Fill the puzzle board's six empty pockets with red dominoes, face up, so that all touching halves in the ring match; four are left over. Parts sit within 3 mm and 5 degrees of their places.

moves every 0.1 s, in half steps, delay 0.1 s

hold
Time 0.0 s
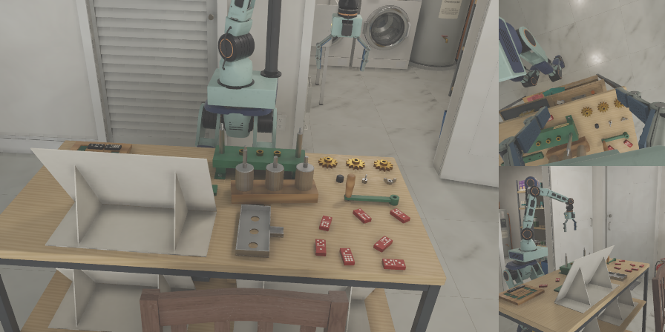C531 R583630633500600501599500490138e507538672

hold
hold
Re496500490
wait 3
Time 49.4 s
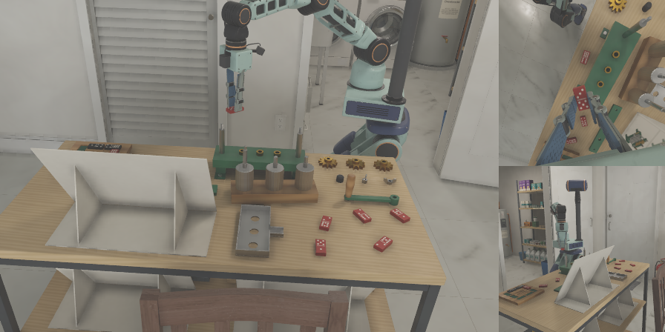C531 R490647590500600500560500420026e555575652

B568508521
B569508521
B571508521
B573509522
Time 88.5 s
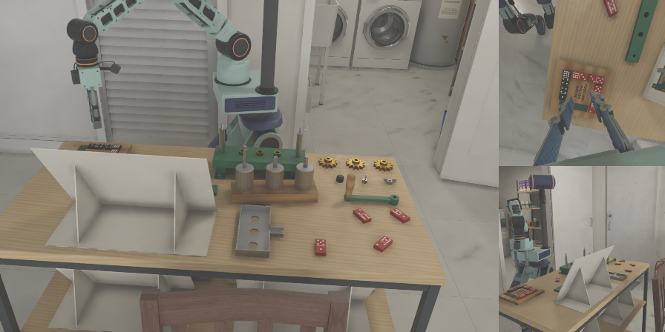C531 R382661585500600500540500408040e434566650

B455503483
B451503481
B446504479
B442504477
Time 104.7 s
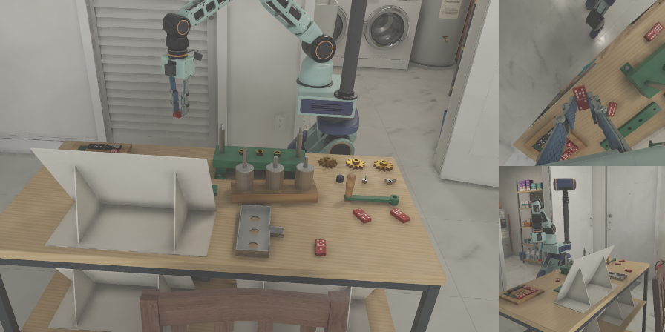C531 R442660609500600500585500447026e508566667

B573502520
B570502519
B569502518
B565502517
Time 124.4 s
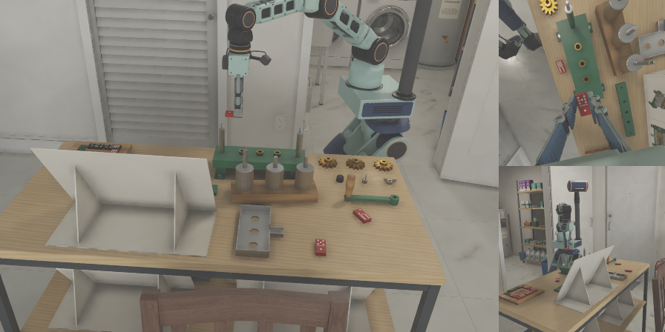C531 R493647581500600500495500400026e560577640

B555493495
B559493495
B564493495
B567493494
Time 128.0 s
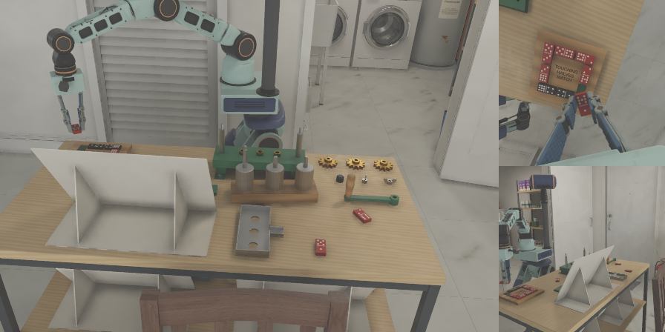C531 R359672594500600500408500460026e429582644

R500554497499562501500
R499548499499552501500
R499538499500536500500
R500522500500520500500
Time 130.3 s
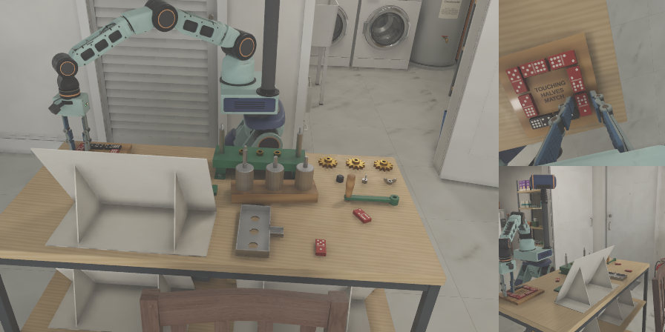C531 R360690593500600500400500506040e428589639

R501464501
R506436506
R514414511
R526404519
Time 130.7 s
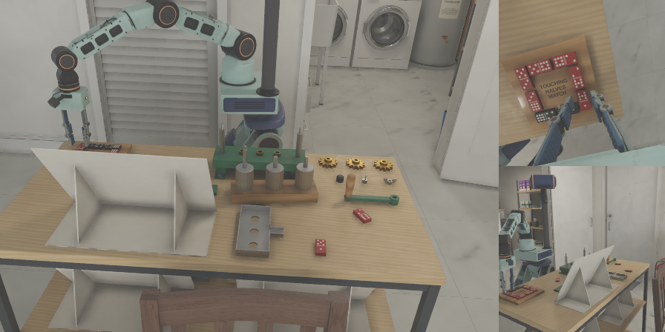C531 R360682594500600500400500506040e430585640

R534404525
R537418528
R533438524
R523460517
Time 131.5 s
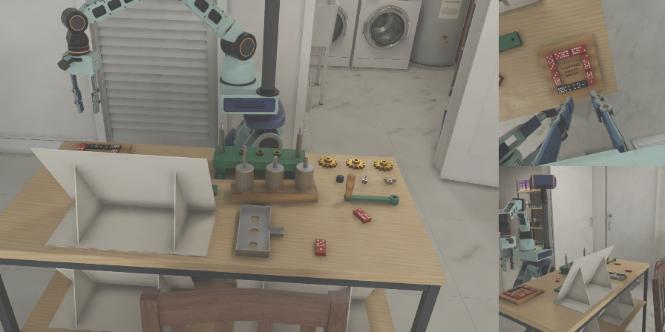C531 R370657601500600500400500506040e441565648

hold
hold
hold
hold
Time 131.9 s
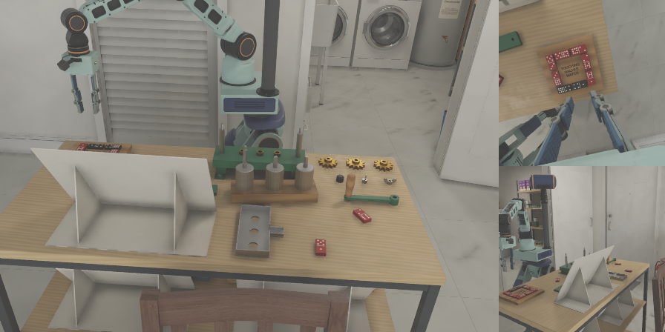C531 R370657601500600500400500506040e441565648

hold
hold
hold
hold
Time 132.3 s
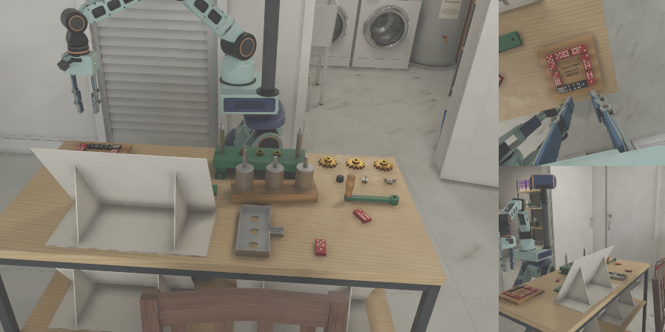C531 R370657601500600500400500506040e441565648

done
